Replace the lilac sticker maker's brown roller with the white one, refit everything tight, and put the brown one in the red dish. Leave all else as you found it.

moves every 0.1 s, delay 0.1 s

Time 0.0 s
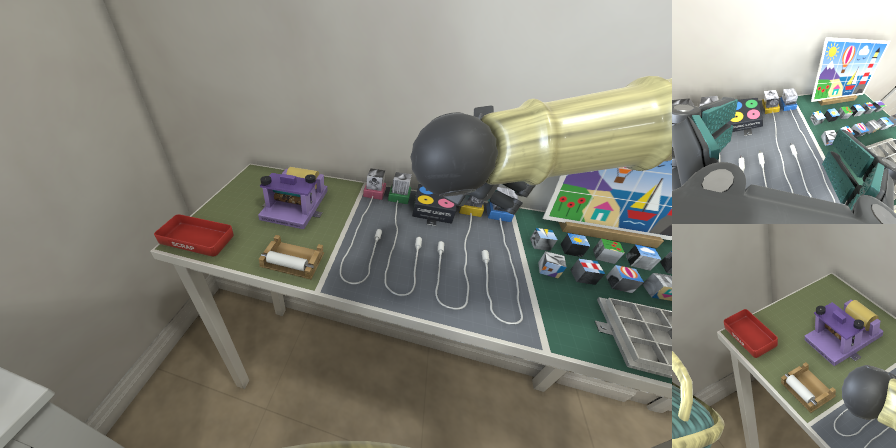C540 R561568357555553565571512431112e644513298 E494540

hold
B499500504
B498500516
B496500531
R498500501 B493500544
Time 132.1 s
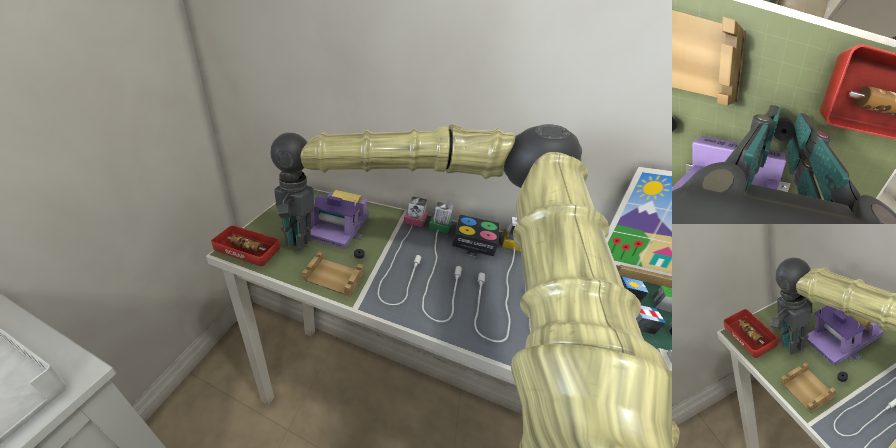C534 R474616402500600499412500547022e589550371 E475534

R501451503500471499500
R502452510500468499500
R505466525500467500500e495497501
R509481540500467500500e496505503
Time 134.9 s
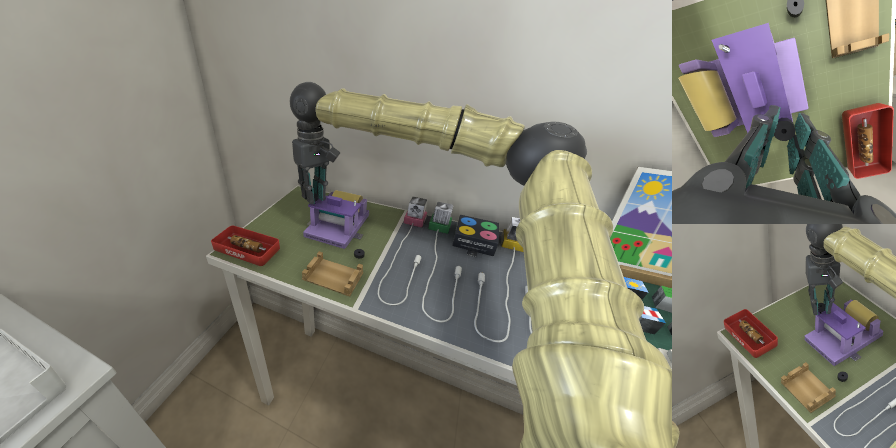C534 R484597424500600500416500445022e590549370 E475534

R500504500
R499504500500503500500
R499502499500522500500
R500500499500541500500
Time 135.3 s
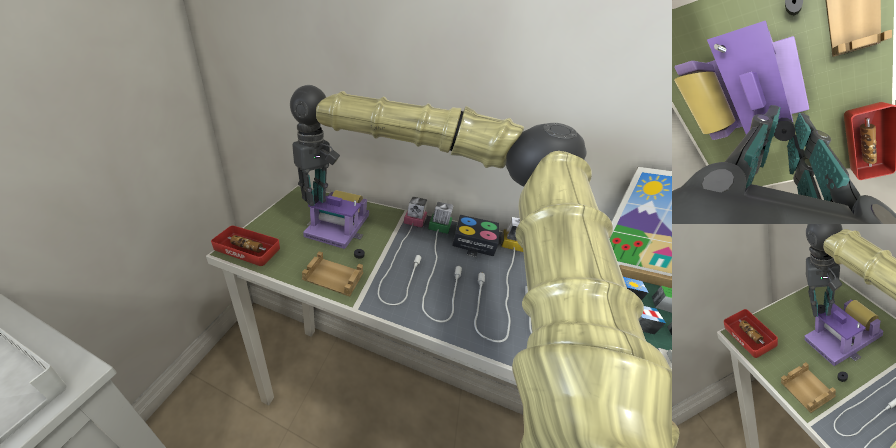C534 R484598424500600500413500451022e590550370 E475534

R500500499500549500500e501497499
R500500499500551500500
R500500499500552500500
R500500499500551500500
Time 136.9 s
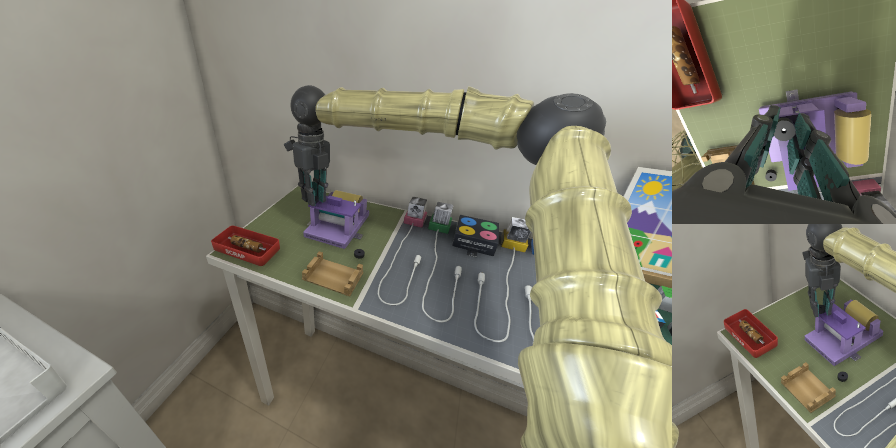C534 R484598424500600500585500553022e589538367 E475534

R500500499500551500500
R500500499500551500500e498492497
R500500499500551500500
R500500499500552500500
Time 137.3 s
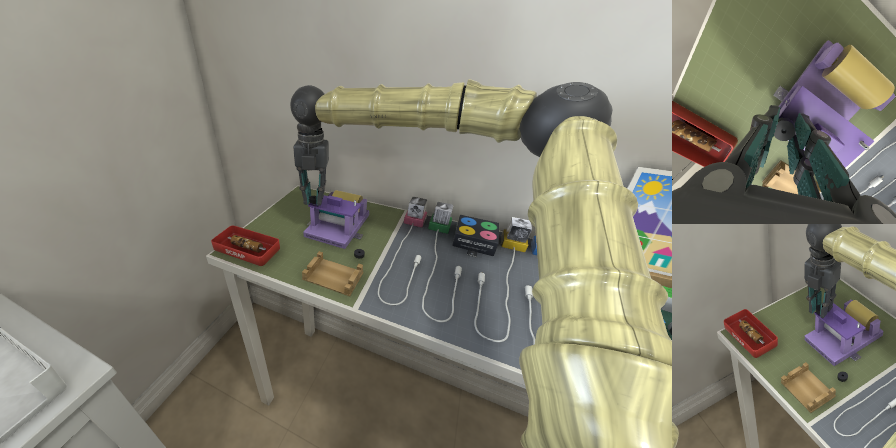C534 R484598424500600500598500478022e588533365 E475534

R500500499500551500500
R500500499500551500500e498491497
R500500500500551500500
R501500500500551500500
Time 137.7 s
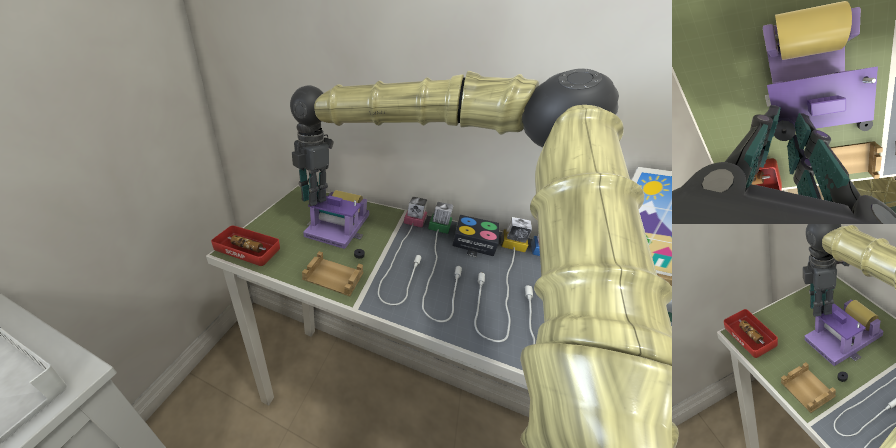C534 R484599424500600500554500416022e587529364 E475534

R501500500500551500500
R501500500500547500500
R500500500500530500500
R500500500500511500500e501500500
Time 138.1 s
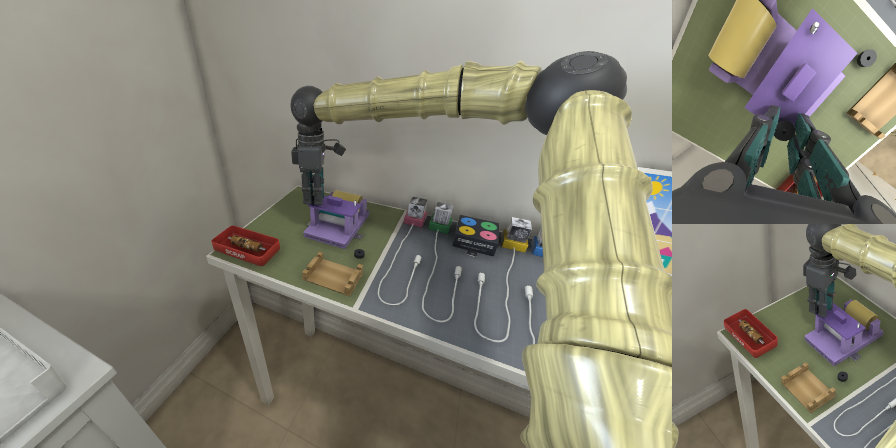C534 R484599424500600500485500401022e585523362 E475534

hold
hold
R501500500501500500512
hold
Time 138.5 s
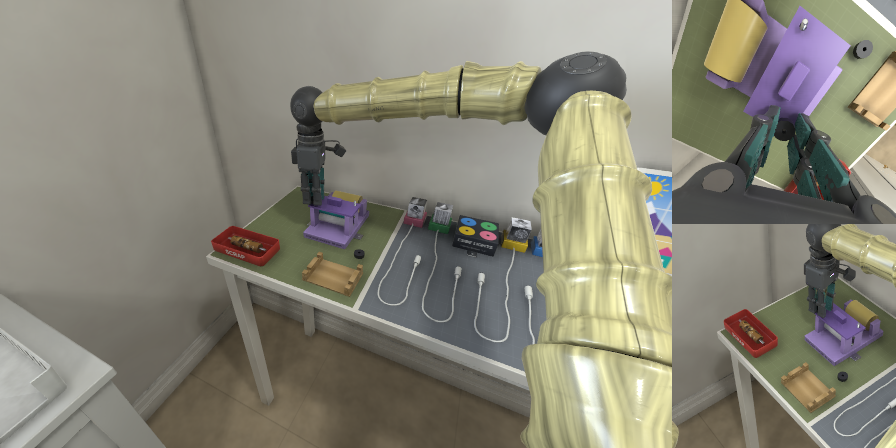C534 R484599424500600500481500402023e585523362 E475534

hold
hold
R498498499500499500500
R498492499500497500500
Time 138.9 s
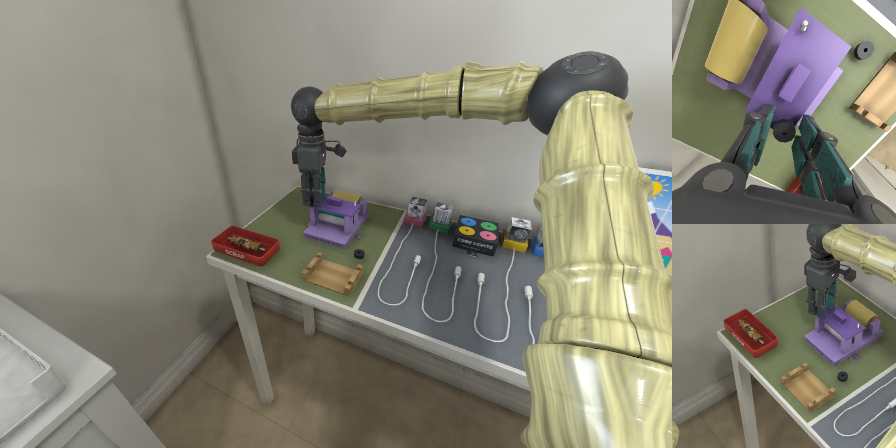C534 R484599424500600500481500402035e585523362 E475534

R498486499500493500500
R498489499500476500500
R500496499500459499500
R501500500500451499500
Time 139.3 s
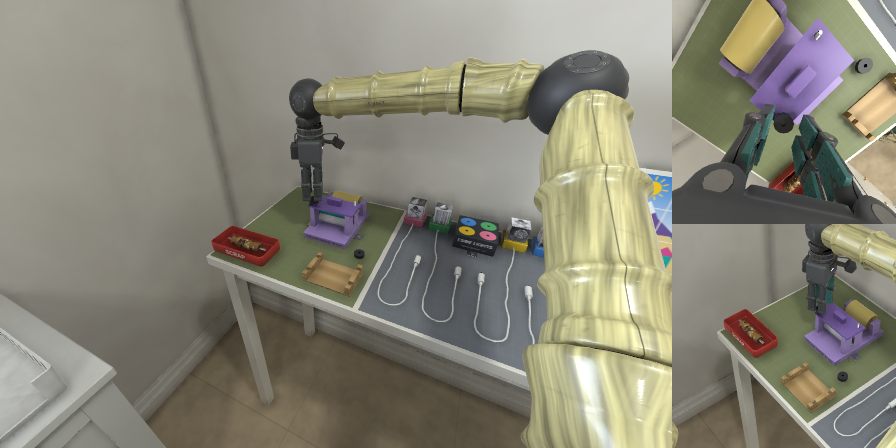C534 R484595424500600500508500400034e585523362 E475534

R500500500500449500500
R499500500500449500500e504515506
R499500499500449500500
R500501500500450500500
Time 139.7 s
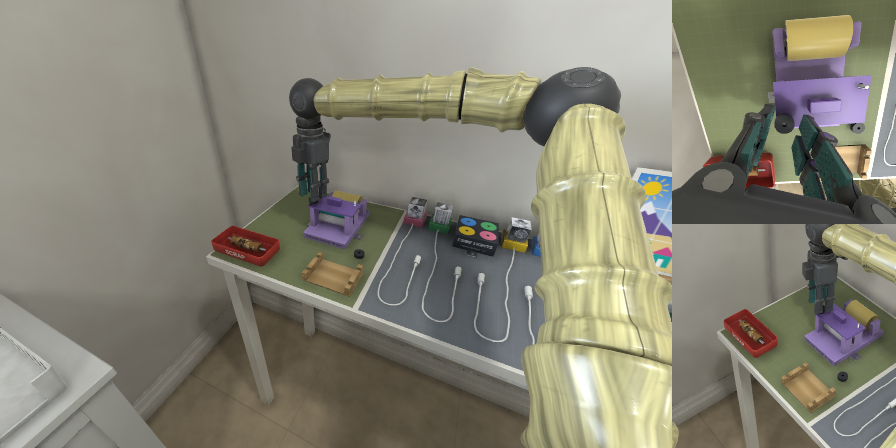C534 R484595424500600500575500434034e587528364 E475534

R500499500500449500500
R499499499500449499500
R499500499500449499500
R499501499500449500500e502512504
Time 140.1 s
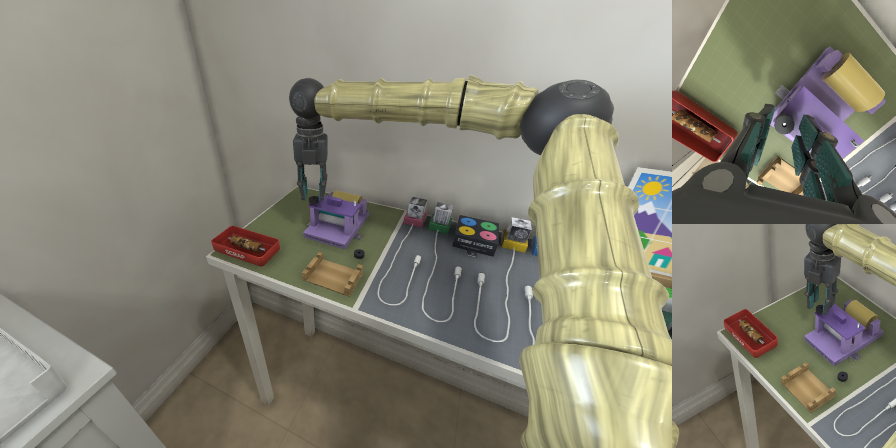C534 R484595424500600500600500506034e588532365 E475534

R500500500500450500500
R500499500500449500500
R499499499500449500500
R499500499500449500500e501511504
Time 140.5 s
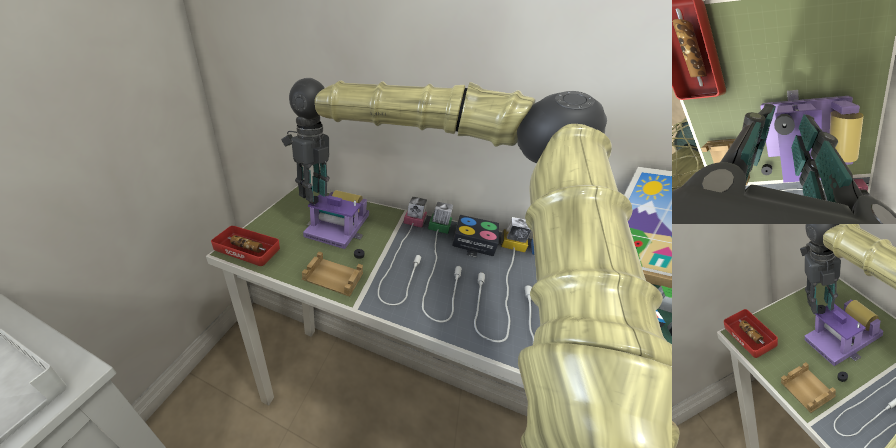C534 R484595424500600500567500574034e589537366 E475534

R500500500500449500500
R500501500500449500500
R499500499500450500500
R499499499500449499500
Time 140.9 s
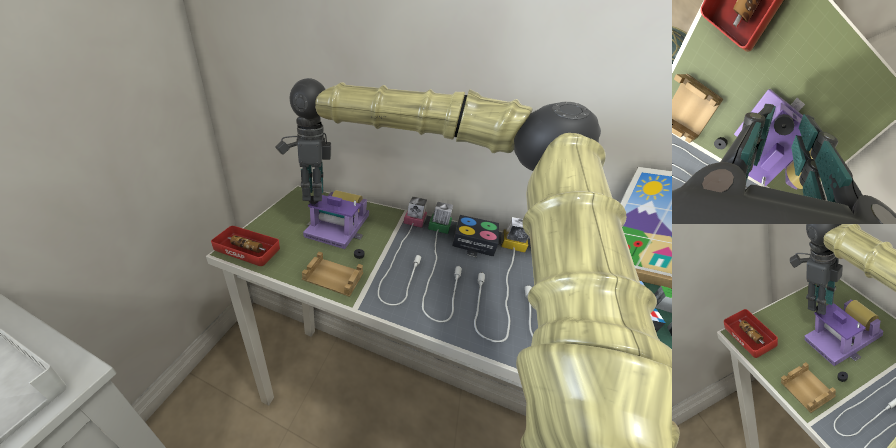C534 R484595424500600500496500600034e590541368 E475534

R500500500500449499500
R500500500500449500500e501510503
R499499500500449500500
R499500499500450500500
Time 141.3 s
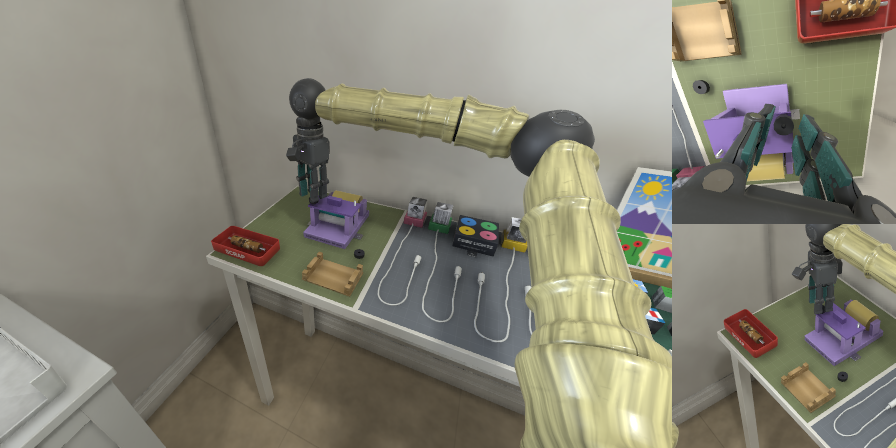C534 R484595424500600500427500568034e590544369 E475534

R499500499500450500500
R500500499500449500500
R500500500500449500500
R500500500500450500500e501509502
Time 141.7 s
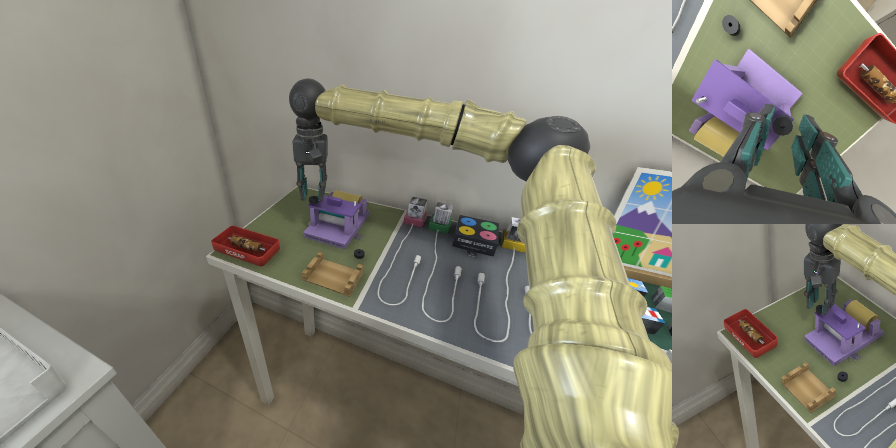C534 R484595424500600500400500498034e590547370 E475534

R500499500500449500500
R500500499500449500500
R499500499500454500500
R499505499501471500500
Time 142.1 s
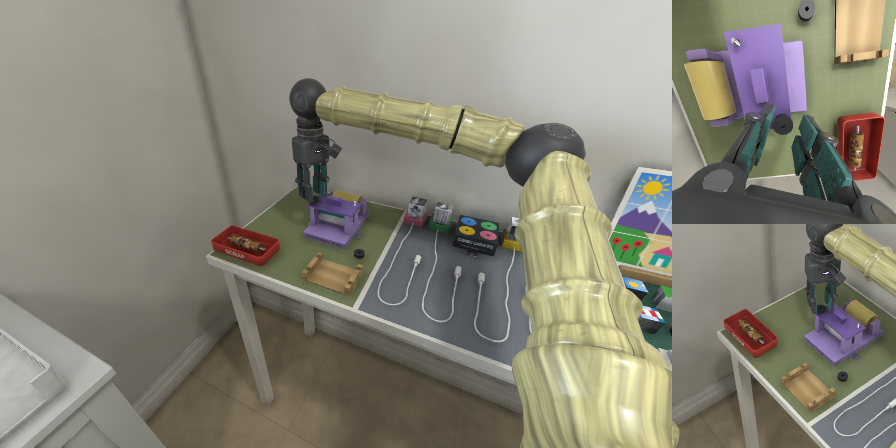C534 R484595424500600500429499429034e590550370 E475534

R499509500501488500500
R500509500500497500500
R500506500
hold
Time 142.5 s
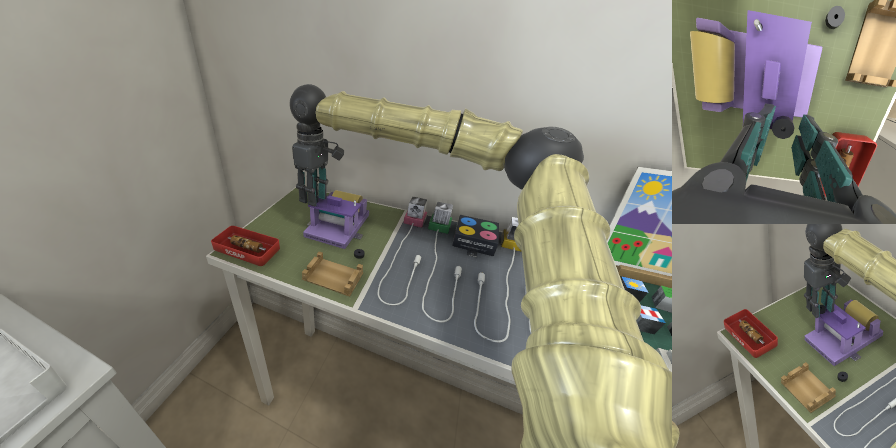C534 R484598424500600500444500417034e590552371 E475534

hold
R500499499500500500465
hold
hold
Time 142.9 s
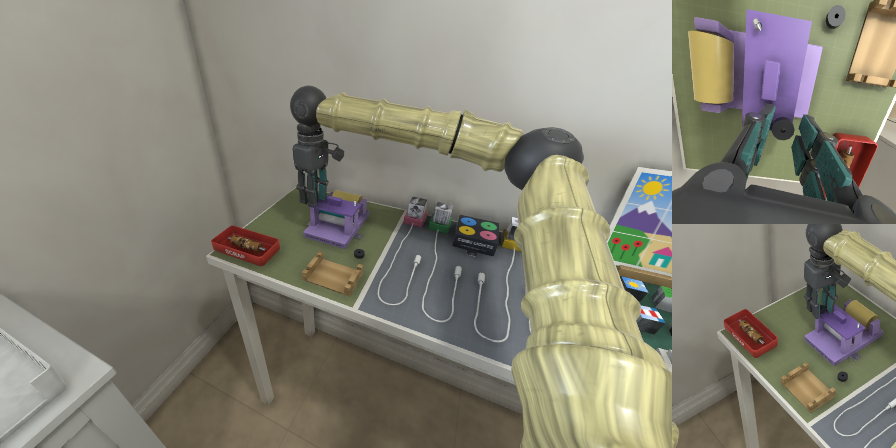C534 R484598424500600500444500417030e590552371 E475534

hold
hold
R498500499500513500500
R498500499500534500500e497499501
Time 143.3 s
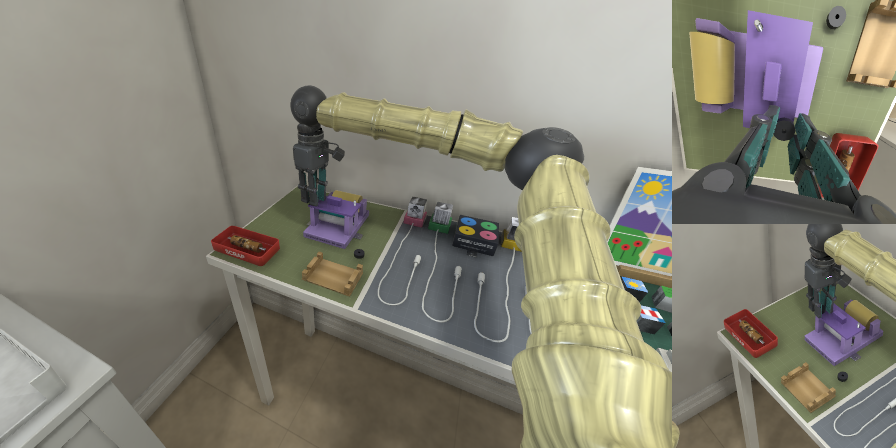C534 R484598424500600500442500419024e590552371 E475534

R498500499500548500500
R498500499500552500500
R498500499500552500500
R498500499500551500500
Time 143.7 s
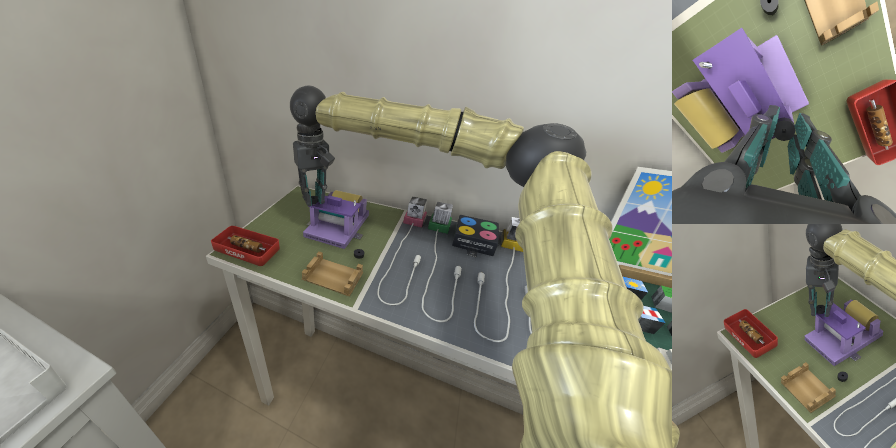C534 R484598424500600500403500476023e590550370 E475534

R498500499500552500500e499495499
R498500499500552500500
R498500499500552501500
R498500499500552501500e499495499
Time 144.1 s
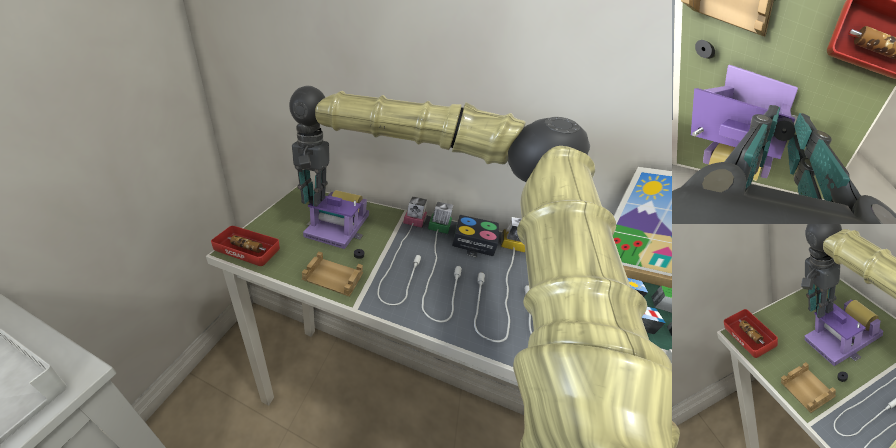C534 R484599424500600500414500551023e590547370 E475534

R498500499500552500500
R499500499500552500500
R499500499500552501500
R499500499500552501500e501495498
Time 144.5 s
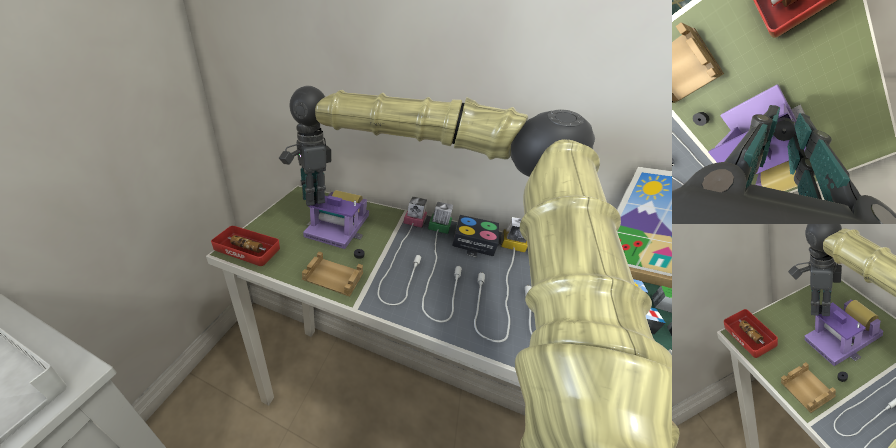C534 R484599424500600500475500597023e590544369 E475534

R499500499500552500500
R498500499500551500500
R498500499500552500500
R499500499500552500500e499494498
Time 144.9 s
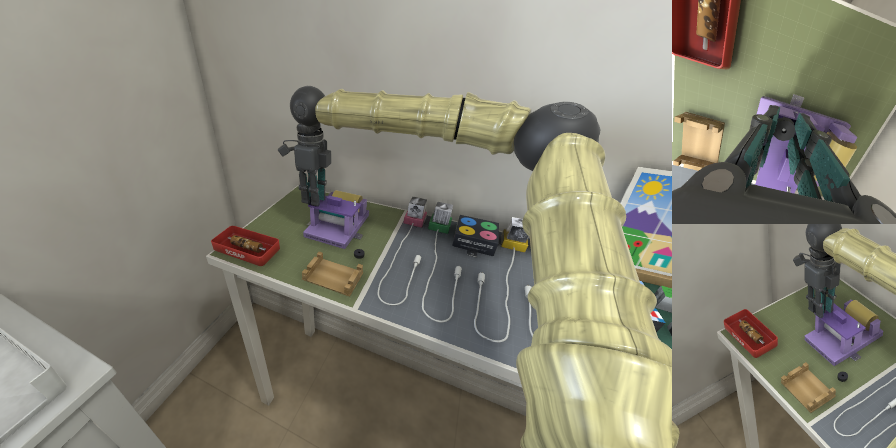C534 R484599424500600500551500586023e589541368 E475534

R499500499500551500500
R499500499500551500500
R499500499500551500500
R499500499500552500500e499492497
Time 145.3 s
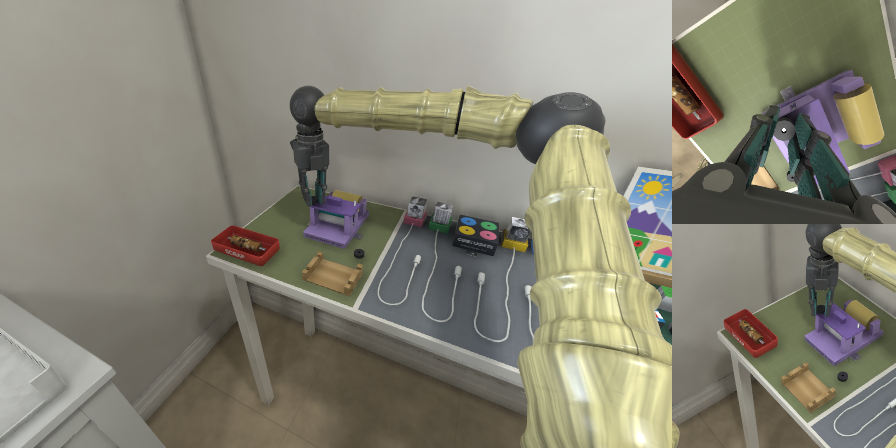C534 R484599424500600500597500525023e589537367 E475534

R499500499500552500500
R499500499500551500500
R499500499500551500500
R499500499500551500500e499492497
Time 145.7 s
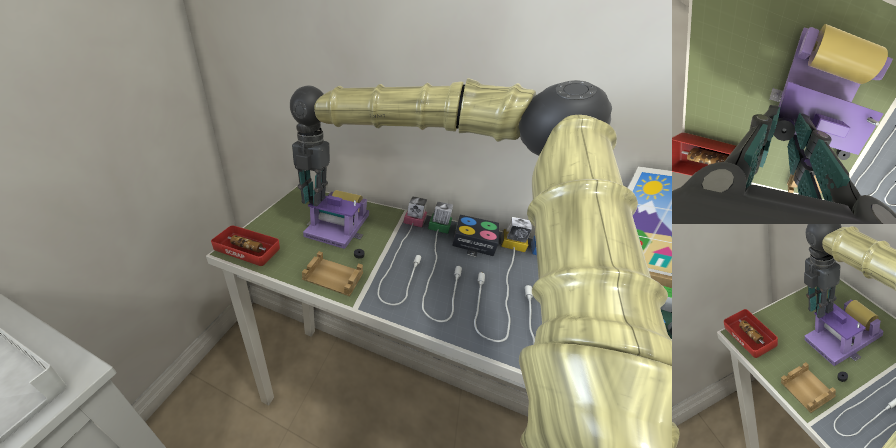C534 R484599424500600500586500449023e588533365 E475534

R499500499501551500500
R499500499501551500500
R499500499500552500500
R499499500500552501500e497490496
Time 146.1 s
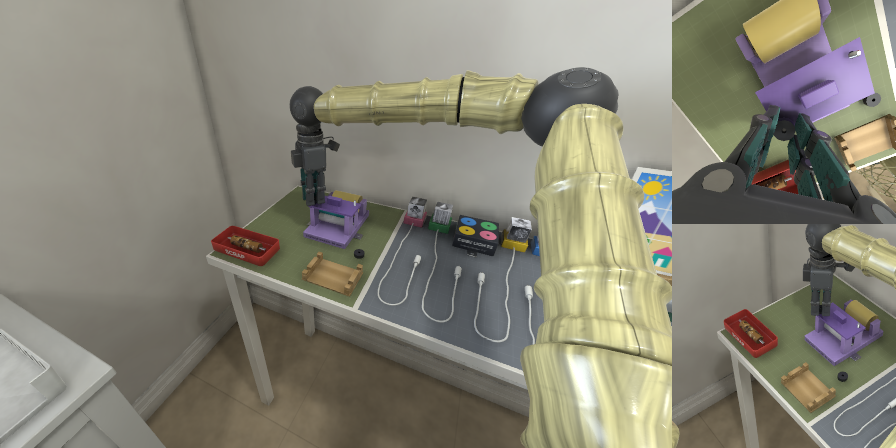C534 R484599424500600500525500403023e586528364 E475534

R499499499500538500500
R499499499500517500500
hold
hold
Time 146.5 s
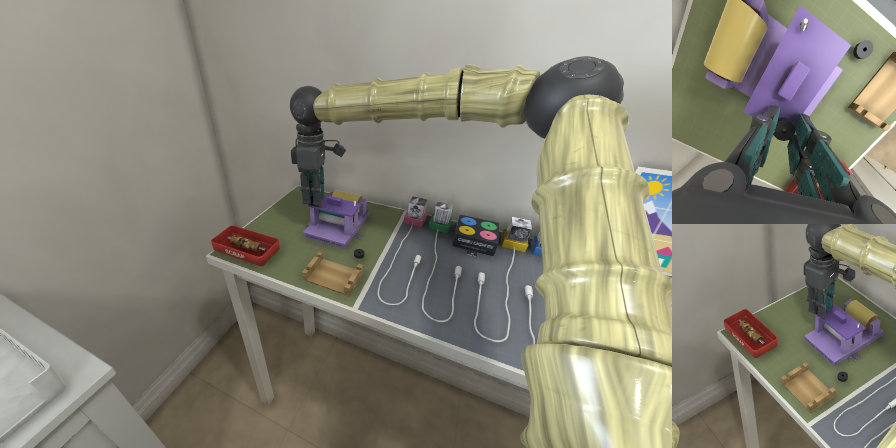C534 R484599424500600500481500402023e585525362 E475534

R499499500500499500511
hold
hold
R500500499
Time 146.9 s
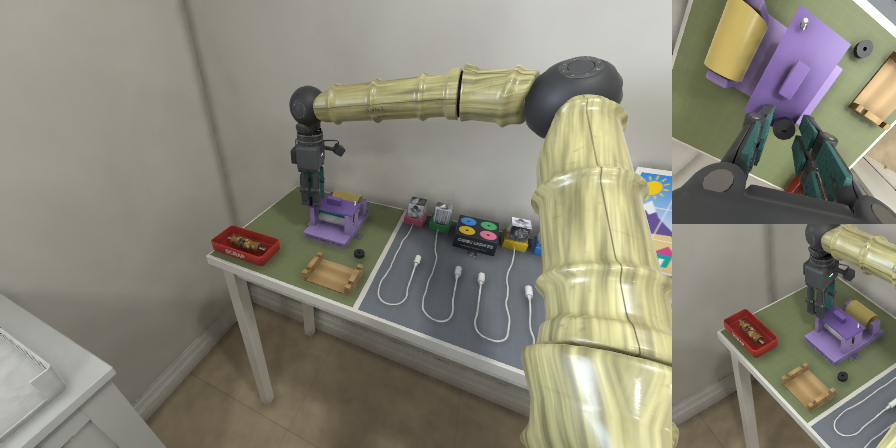C534 R484599424500600500481500402034e585525362 E475534

R501498499
R500491500500498500500
R499486499500491500500
R499490499500474500500
